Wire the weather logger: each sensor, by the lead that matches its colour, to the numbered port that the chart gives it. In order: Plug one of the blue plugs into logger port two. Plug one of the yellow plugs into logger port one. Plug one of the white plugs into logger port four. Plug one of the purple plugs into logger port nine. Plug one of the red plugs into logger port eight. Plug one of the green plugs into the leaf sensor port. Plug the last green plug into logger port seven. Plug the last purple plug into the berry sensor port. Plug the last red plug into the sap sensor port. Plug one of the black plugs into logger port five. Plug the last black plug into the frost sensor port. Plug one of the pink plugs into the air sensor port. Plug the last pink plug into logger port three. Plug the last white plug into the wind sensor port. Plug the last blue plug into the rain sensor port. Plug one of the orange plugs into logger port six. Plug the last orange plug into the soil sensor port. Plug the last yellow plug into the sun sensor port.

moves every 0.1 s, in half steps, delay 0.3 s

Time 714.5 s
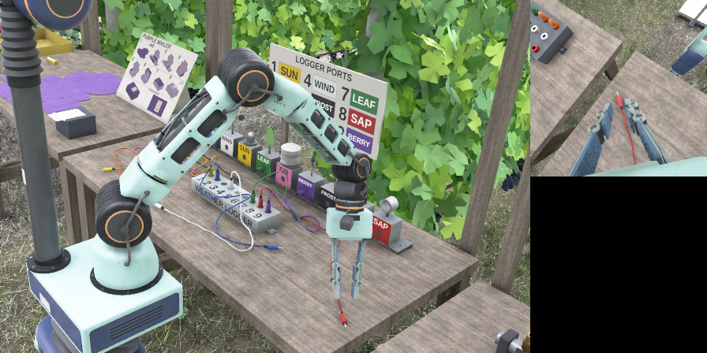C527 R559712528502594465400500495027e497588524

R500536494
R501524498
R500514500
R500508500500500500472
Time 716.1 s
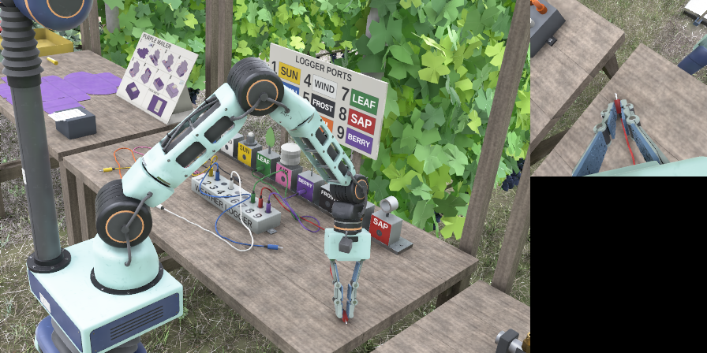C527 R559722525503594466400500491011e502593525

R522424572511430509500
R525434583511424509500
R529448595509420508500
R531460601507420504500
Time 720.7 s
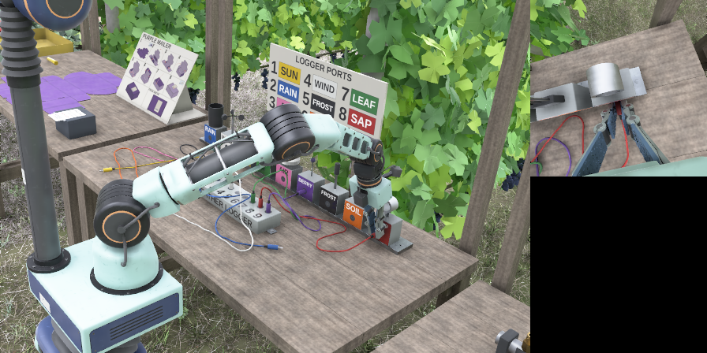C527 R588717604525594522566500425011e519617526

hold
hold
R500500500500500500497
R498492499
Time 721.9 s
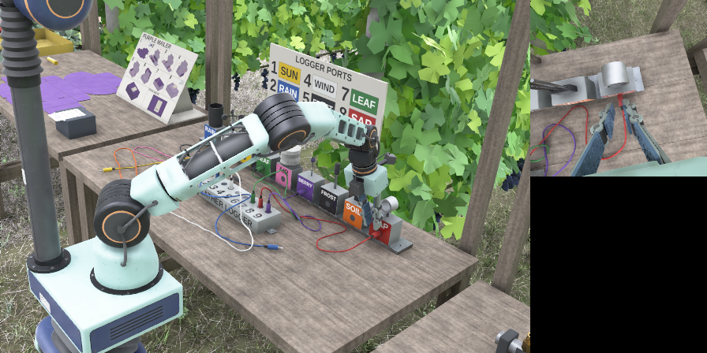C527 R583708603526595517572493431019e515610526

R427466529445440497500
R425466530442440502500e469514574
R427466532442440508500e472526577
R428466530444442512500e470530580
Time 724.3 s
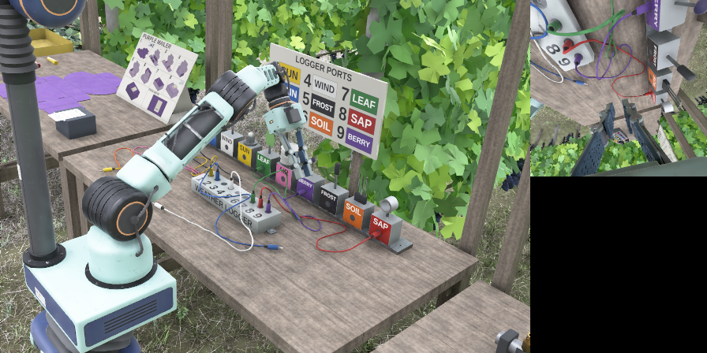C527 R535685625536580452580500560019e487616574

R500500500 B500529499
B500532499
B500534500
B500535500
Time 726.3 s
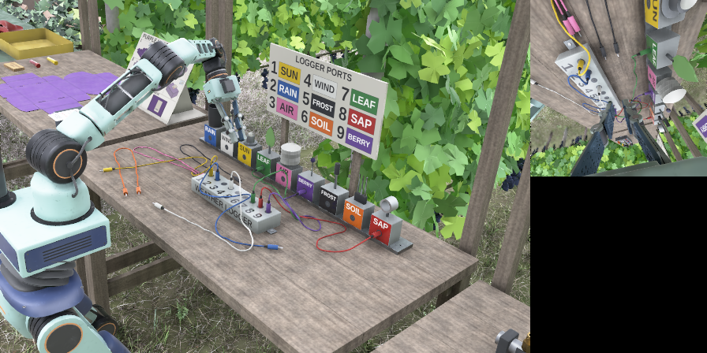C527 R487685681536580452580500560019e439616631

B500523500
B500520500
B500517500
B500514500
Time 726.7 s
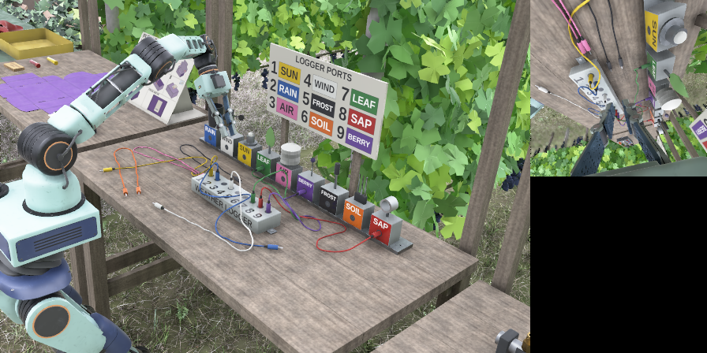C527 R479685690536580452580500560019e431616640

B500512500
B500509500
B500505500
hold
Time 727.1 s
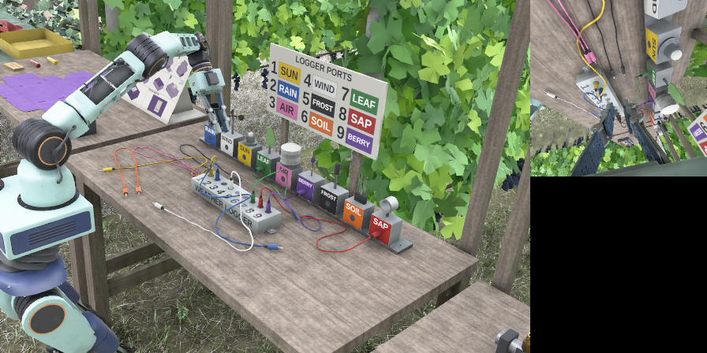C527 R474685696536580452580500560019e426616646

hold
R500510500
R500524500
R500544500
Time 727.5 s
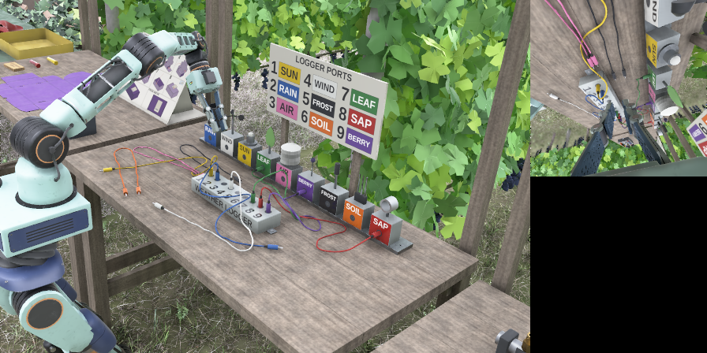C527 R472685698536580452580500560020e424616648

R500560500
R502576501
R502586501
R500582500
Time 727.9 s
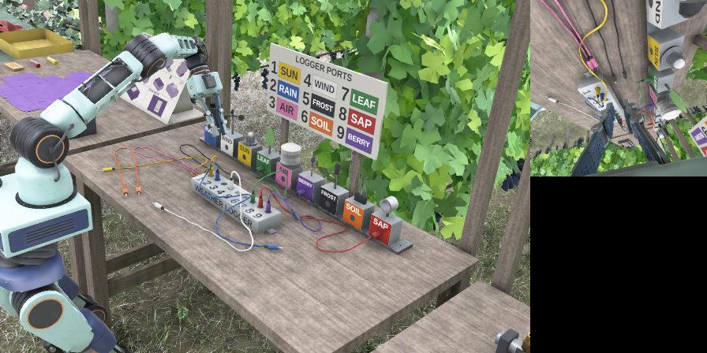C527 R472690698536580452580500560019e425618648

R500568500
R500548500e510526504
R499530502
R500514500
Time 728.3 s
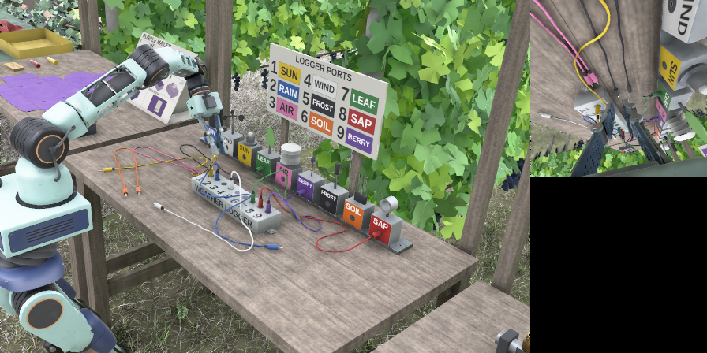C527 R472707698536580452580500559019e427625651

hold
hold
hold
R504502493498502499500
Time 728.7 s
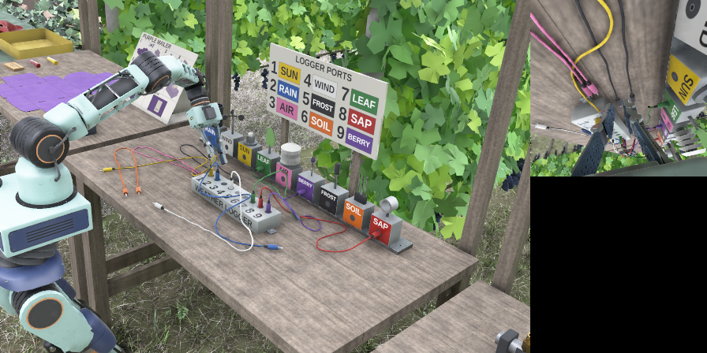C527 R472715698536580452580500559019e428629652

R512508484495502496500
R522518472490500494500
R527524463487500491500
R523528467487500491500
R517528475490500494500
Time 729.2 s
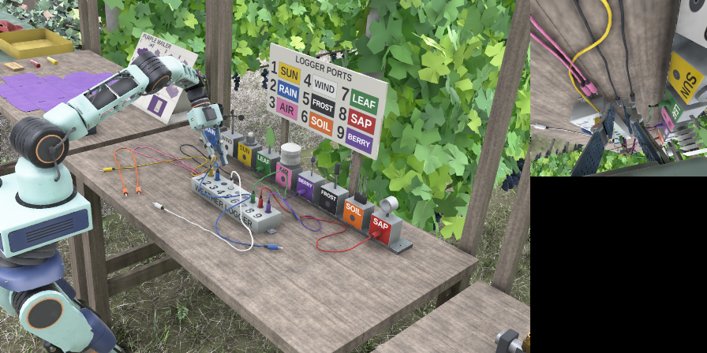C527 R474715697537579450581499559019e428630651

R509528487
R504524495
R500516500
R499508502500500500480
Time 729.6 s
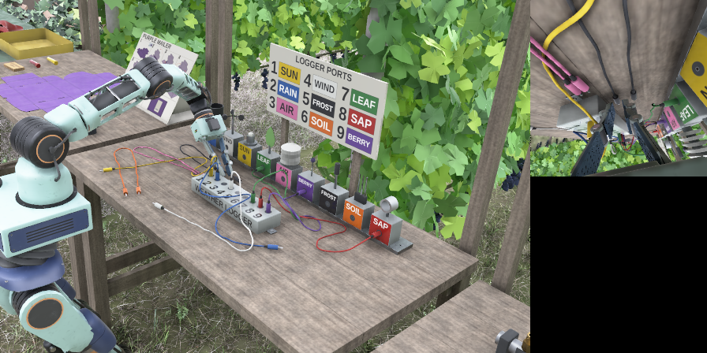C527 R479721690541571443581500559019e429634653

hold
hold
hold
hold
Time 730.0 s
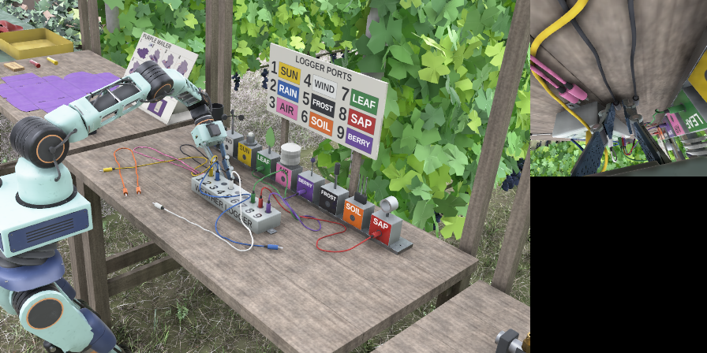C527 R479725689541571443581500559019e429637653

hold
hold
hold
hold
hold
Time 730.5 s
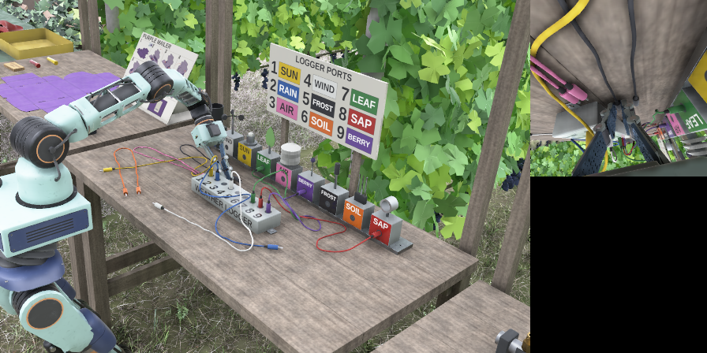C527 R479725689541571443581500559012e429637653

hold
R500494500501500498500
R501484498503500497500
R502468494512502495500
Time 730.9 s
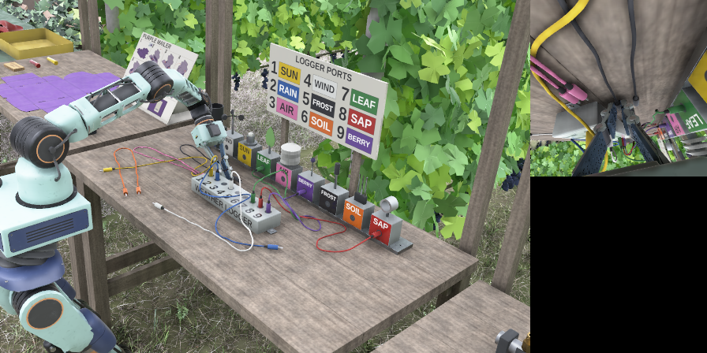C527 R479725689541571443581500559011e429637653

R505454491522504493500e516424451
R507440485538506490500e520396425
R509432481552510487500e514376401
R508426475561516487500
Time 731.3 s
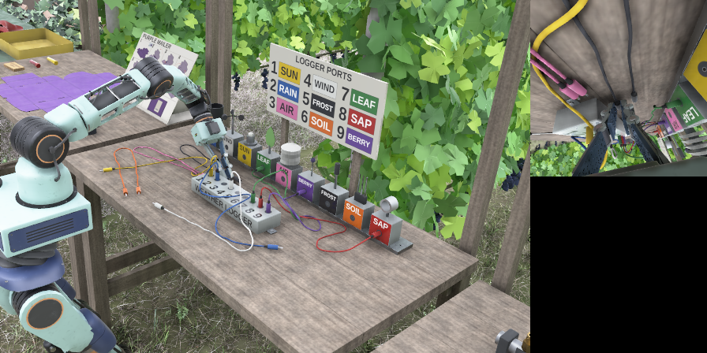C527 R479722689543572446581496558012e429631651

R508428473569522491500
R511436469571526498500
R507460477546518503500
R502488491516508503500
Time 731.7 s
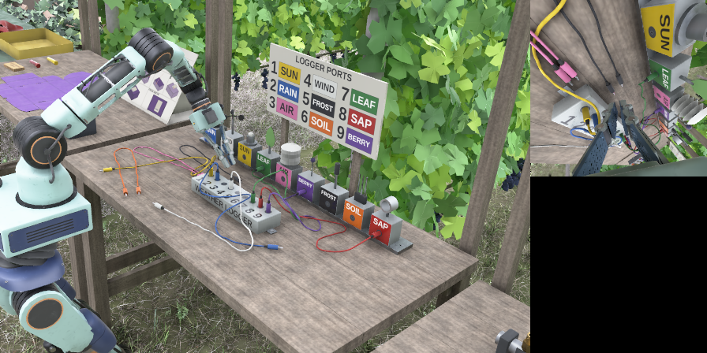C527 R481707685548583471583468546004e432606631

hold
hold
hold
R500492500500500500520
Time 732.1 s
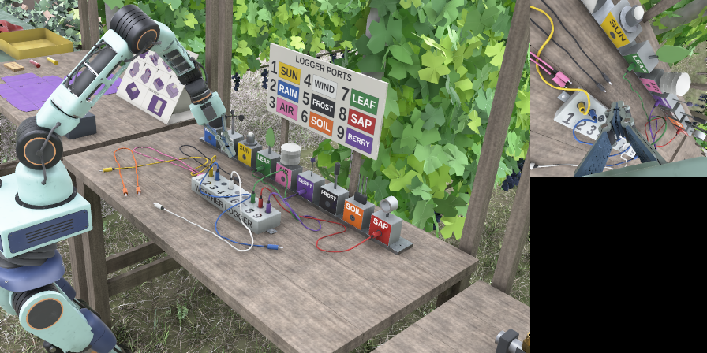C527 R483698680547588495587455521000e428590612

R499482502
R500468500
R499460502497500503500
R495468509488500508500
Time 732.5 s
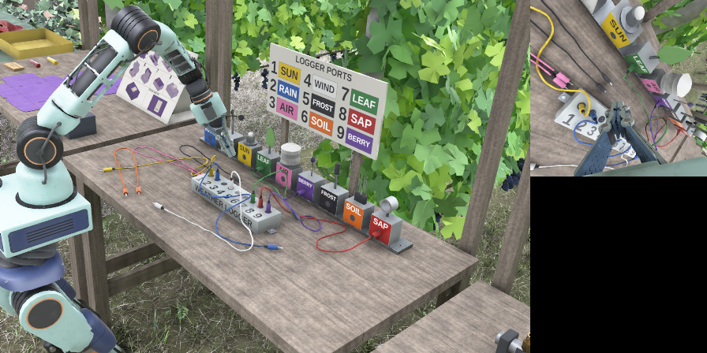C527 R483698681546588495587456521000e428590613

R491486519478500513500
R487522531464498519500
R481552537452494522500
R476578546442486518500
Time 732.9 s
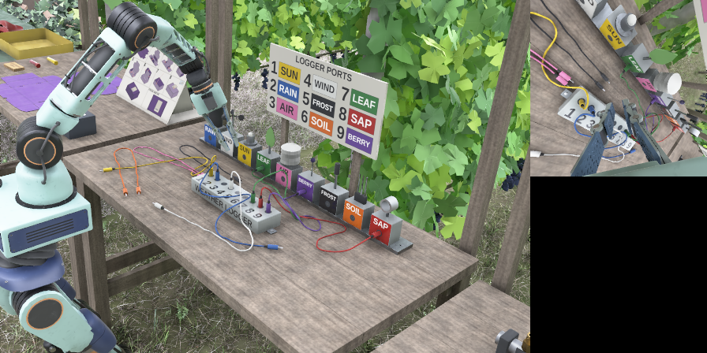C527 R482690681544589491588459523020e427589612

R474590549438476510500
R475584544446470504500
R481568537459470499500
R489548525473474495500
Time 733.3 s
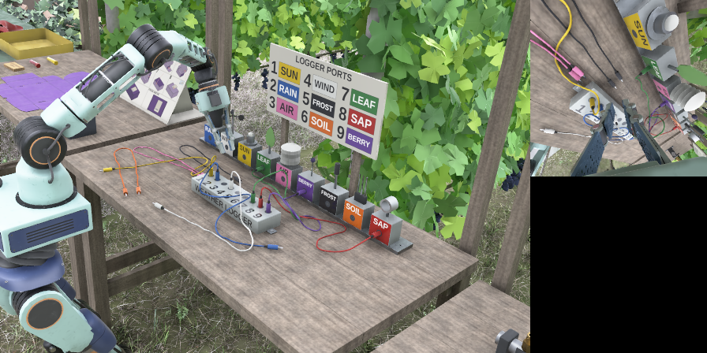C527 R478700689531587463591483537020e432610635

R493532518487480494500
R499514507495490496500
hold
hold
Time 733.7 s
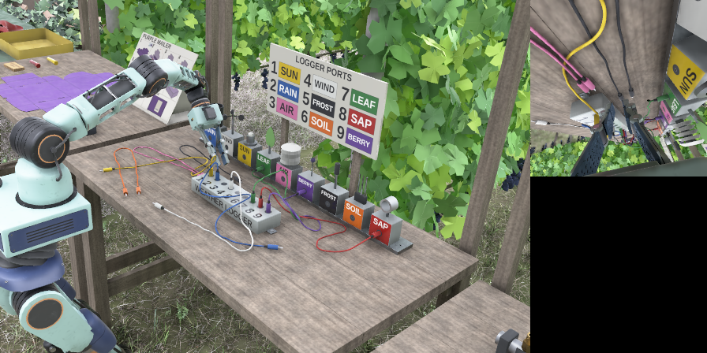C527 R474715697540572444581500558020e424634656

hold
R504502493e511498491
R512506484
R526510470502498501500
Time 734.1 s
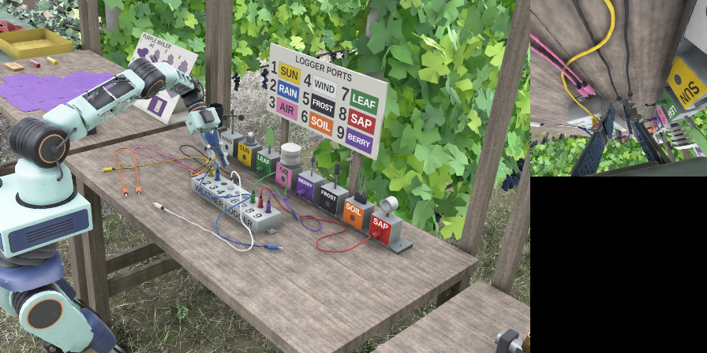C527 R474717698544570444579500562020e423636658

R531514461
R527520463
R521524473
R512526486
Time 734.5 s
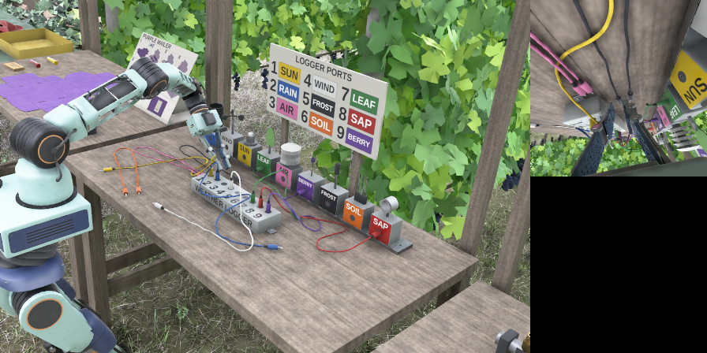C527 R477718694544571445578500562020e426634655

R505524494
R501516498
R500510500500500500480
hold
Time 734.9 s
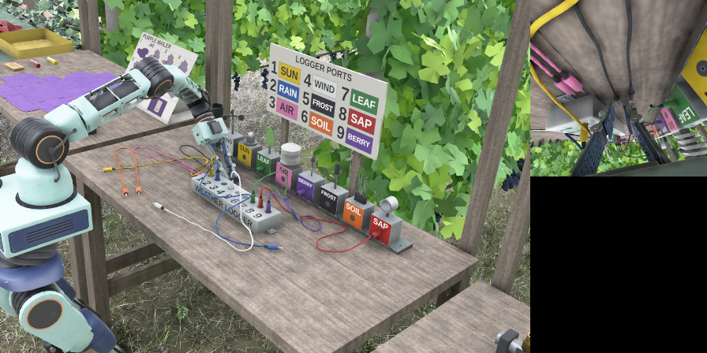C527 R481723688544571445578500562020e430633651

hold
hold
hold
hold
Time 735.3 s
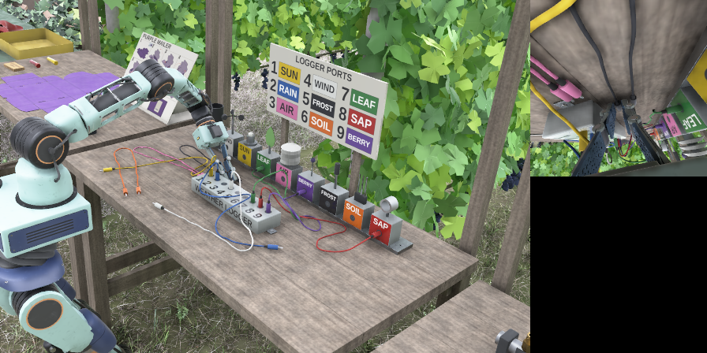C527 R481725688544571445578500562012e430635652

R500498500
R500492500502500501500
R501482498504500501500
R502468494514504499500
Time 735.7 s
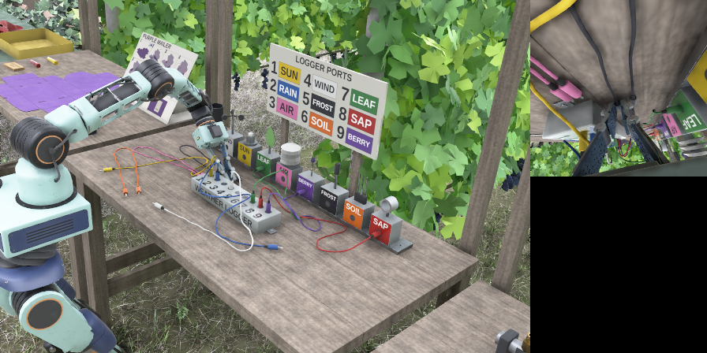C527 R481725688544571445578500562011e430635652

R502456491525508498500e522430447
R503442487540512500500
R504434483552518501500
R506432478562528501500
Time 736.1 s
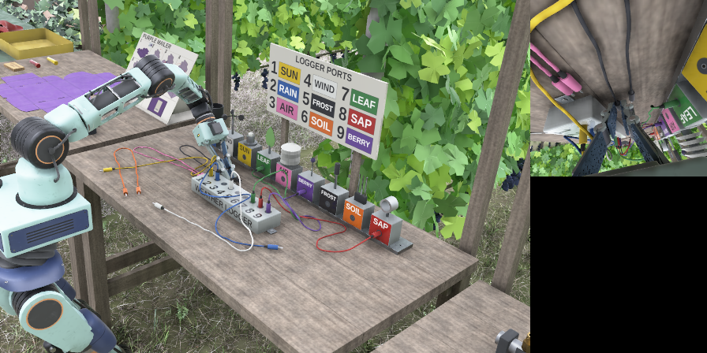C527 R482722688544573448579496562011e431629649

R507432477567536502500
R508434473567540505500
R508440470566544507500e479426375
R512452462564548505500
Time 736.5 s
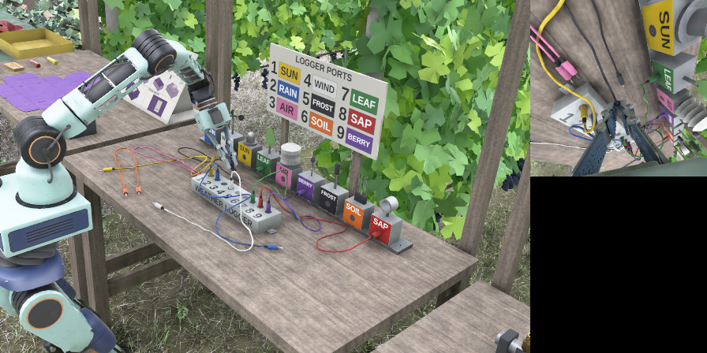C527 R483708684539588473586475545011e435606627

R515464455561550506500
R519478445561552506500
R521490439560552504500
R521500436557550502500
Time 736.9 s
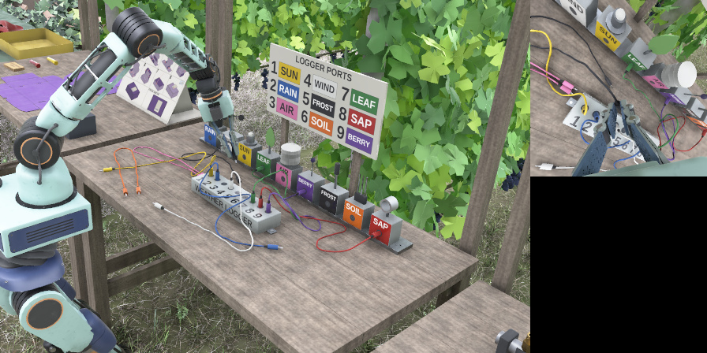C527 R485695677534594508594466499011e430588601

R520504440551546499500
R515510452541538499500
R509514468530528499500
R510516477523522498500
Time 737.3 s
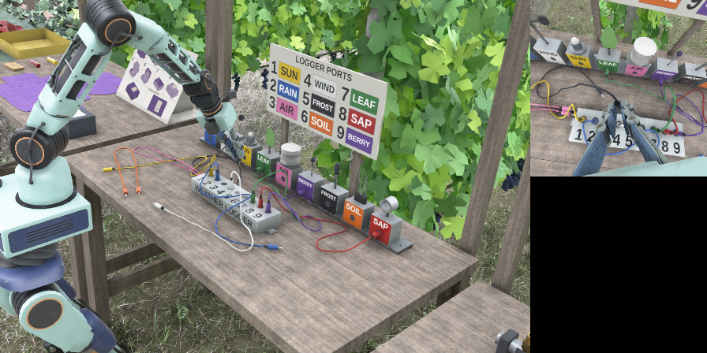C527 R489693664540585535585481450011e418579586

R511528478517518499500
R507542482510512498500
R504546490504506498500
R503540497501502498500
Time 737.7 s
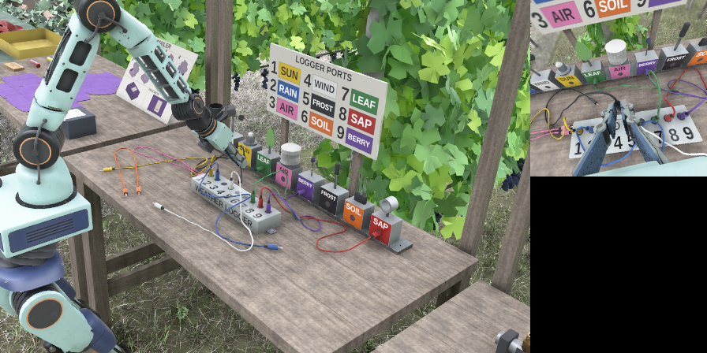C527 R491696656550574546570497429011e410575595

R498532499
R497520500
R499510502
hold
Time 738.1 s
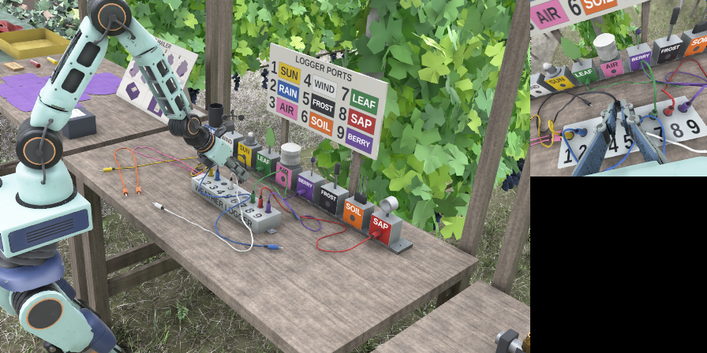C527 R493705653553571547566500425011e416579602

hold
hold
R498504499501500498500
R495508496504500498500
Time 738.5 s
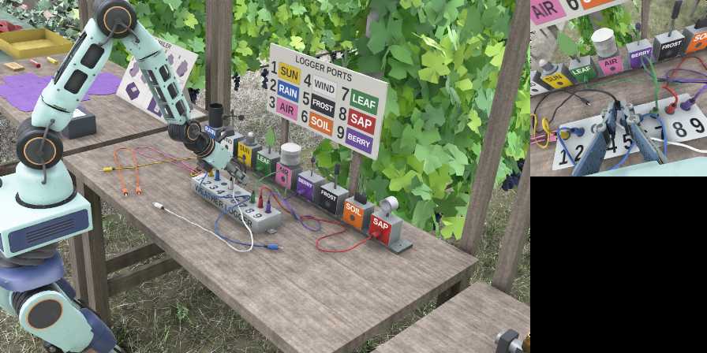C527 R493707653553571547566500425011e418580603

R491508492504500498500
R488506489
R484504488501500498500
R482502487
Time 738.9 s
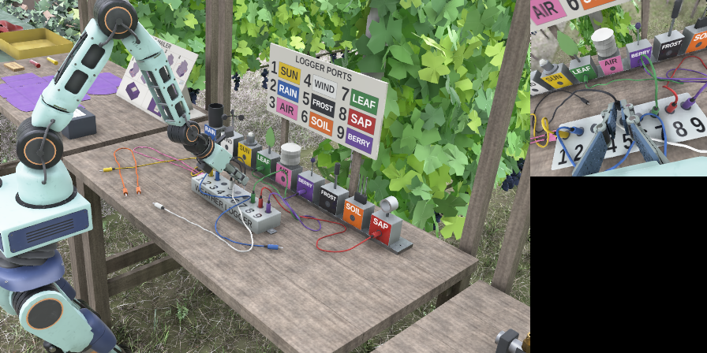C527 R492708653554570547566501425011e419581603

R485500487
R488500489
hold
R498500499
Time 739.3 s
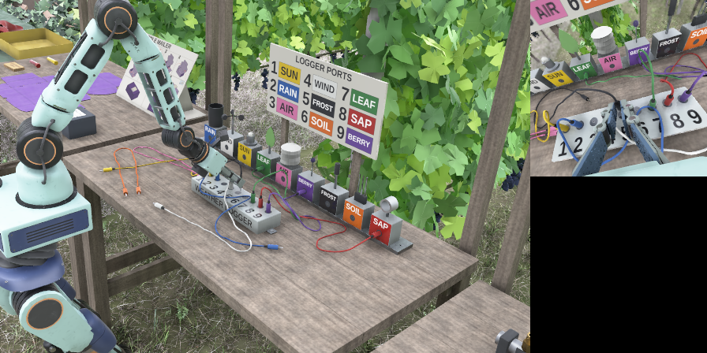C527 R489709650555568548566501425011e418581603

hold
hold
hold
R501502498
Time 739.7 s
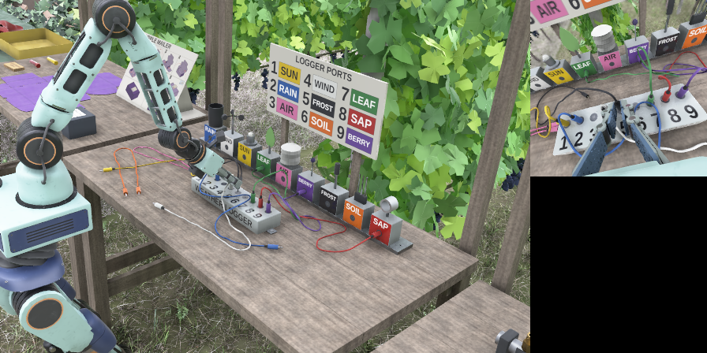C527 R488709649554569548566501425011e418580602

R501504498
R500510497
R498516499497500500500
R497522497
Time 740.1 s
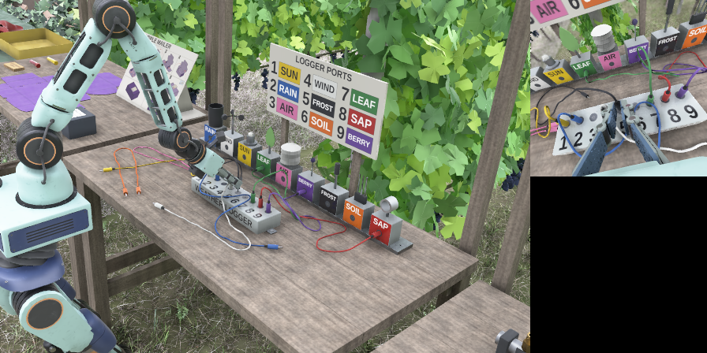C527 R488709649554569548566501425011e418580602

R495526496496500505500
R494530495
R492536493493500508500
R492534493
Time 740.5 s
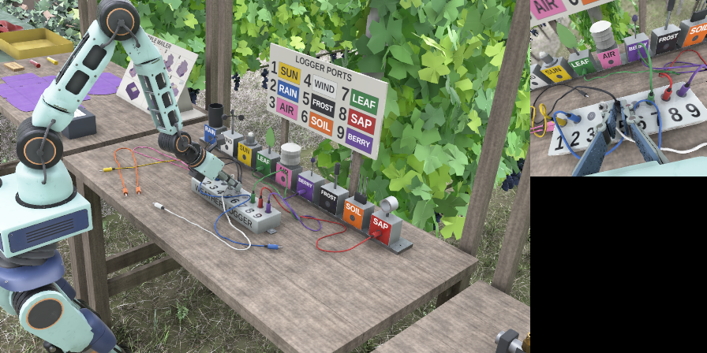C527 R488712649555568548566500425011e420582603

R491536492492500509500
R491538492
R492532493
R494518495495502506500
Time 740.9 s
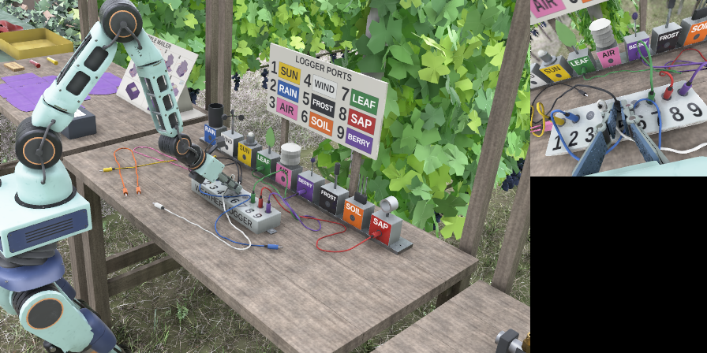C527 R488713649555568549566501425011e422583604

R495508496497500503500
R497506497
hold
hold
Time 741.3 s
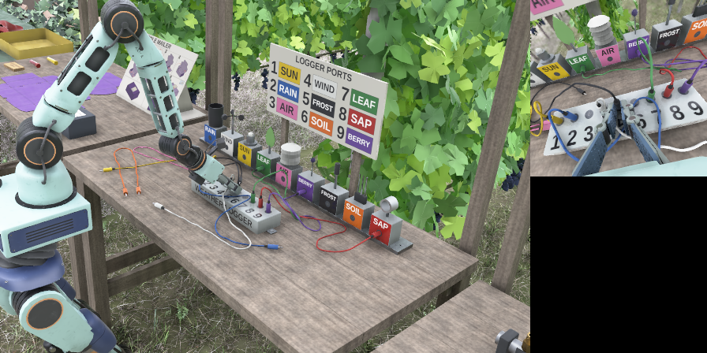C527 R488714649554569548566500425011e422583604

R498500499499500502500
R500496497500500500500
R501494498
R501494498500500500511
hold
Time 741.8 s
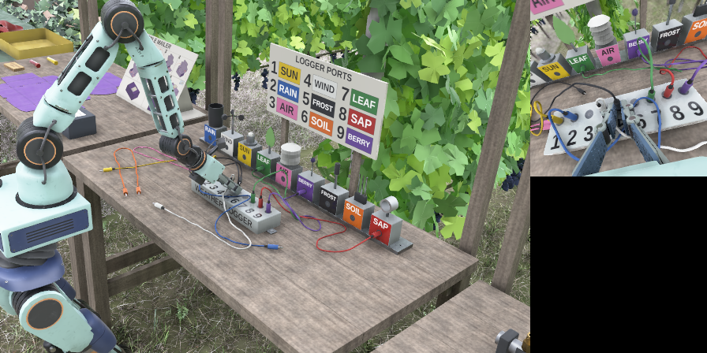C527 R488714649554569548566501425011e422583604

hold
R499500502
hold
R495496496
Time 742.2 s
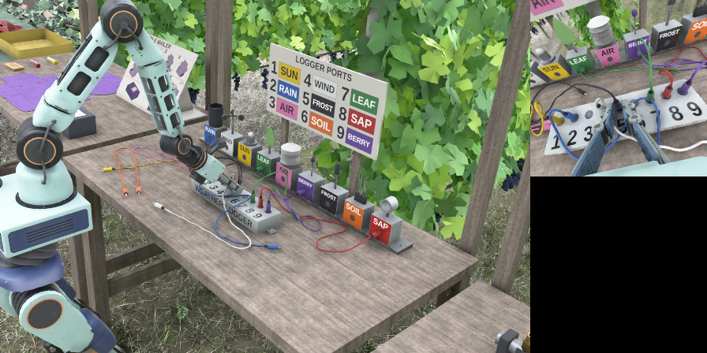C527 R488713648554569548566501425022e422583603

R489492491
R479484482500500500497
R472474478500502503500
R470456482502512507500
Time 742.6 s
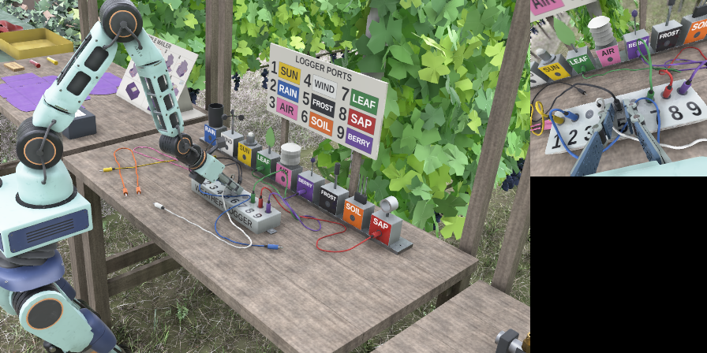C527 R488713648554569548566501425022e421582603

R474442490502520515500
R483428507503532524500
R494414522505546531500
R504404538508558533500
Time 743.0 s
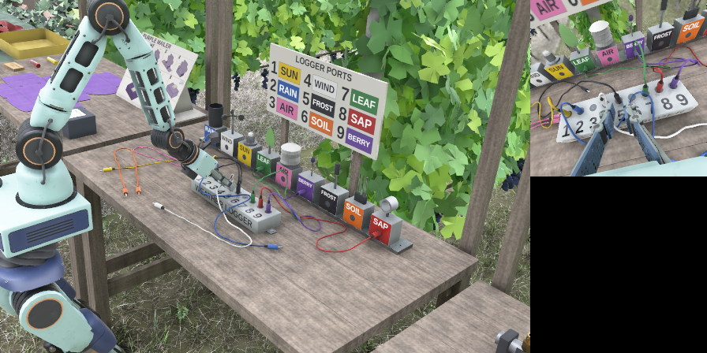C527 R482707644554570547563503423019e413577599

R510402546508564533500
R511412560508568533500
R511430573508570531500
R514456581509572526500
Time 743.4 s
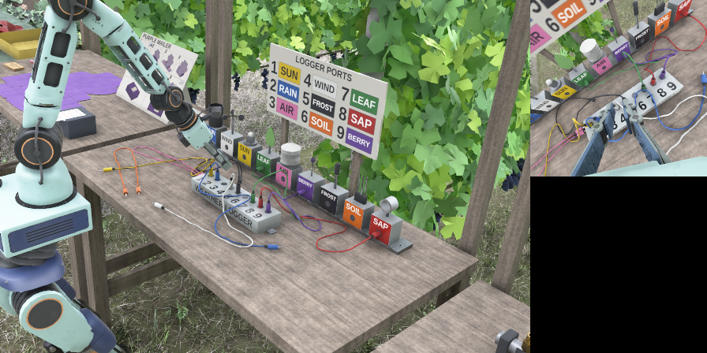C527 R480689648551580532533516407019e394569594

R519480585509572523500e570532563
R519512585507574519500
R519540585506576518500
R514568573505574515500
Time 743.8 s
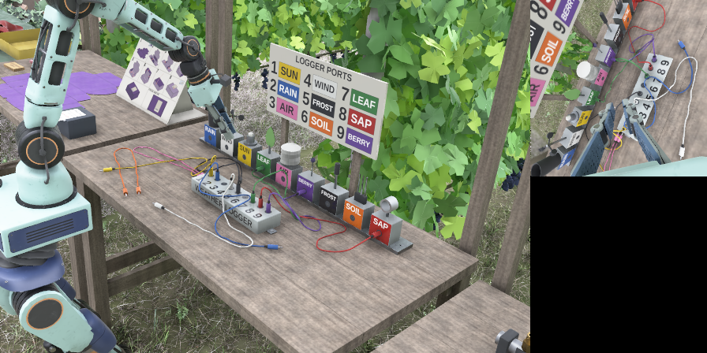C527 R483672663543590512476524406019e396570601

R513586561505578512500
R512598550502576510500
R509600545499572507500
R507588538499562504500
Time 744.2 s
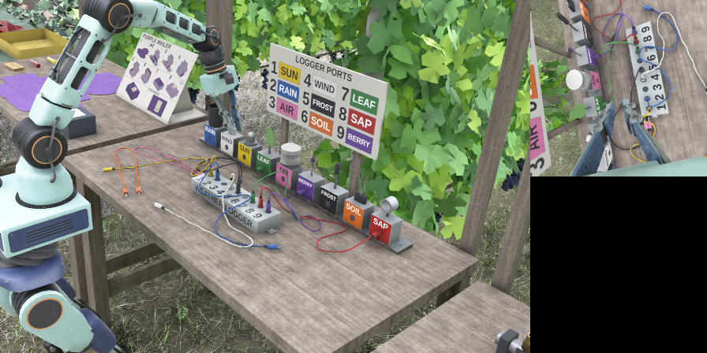C527 R486680681530595495426520435019e413583621

R506570532499550504500
R506550521500536503500
R504534514500522500500
R502512507500510500500
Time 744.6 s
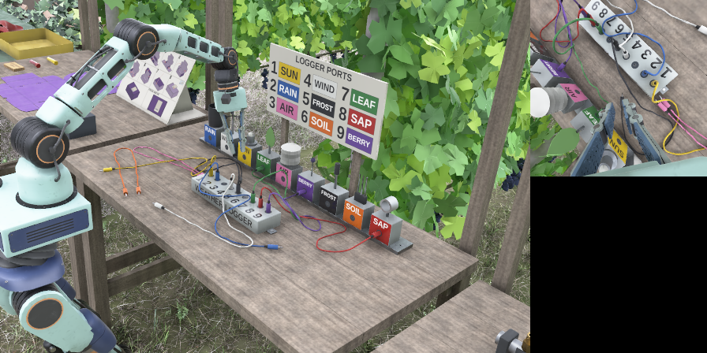C527 R488701692517597480402513483019e423606641

R500502503
hold
hold
R503508497501500498500
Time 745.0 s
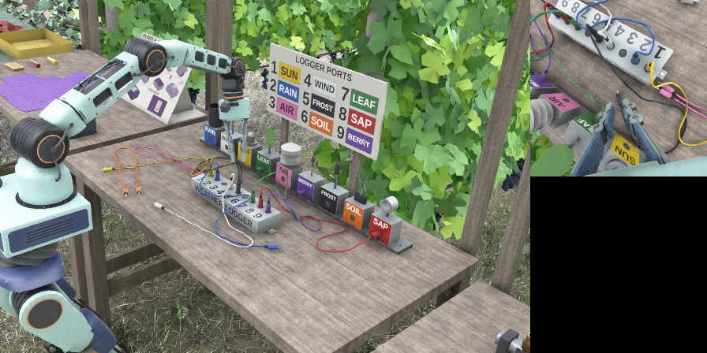C527 R488708695511597477401512502019e426617647

R504520493501502498500
R506536490500506500500
R508548488498508499500e514522499
R506550490498506499500
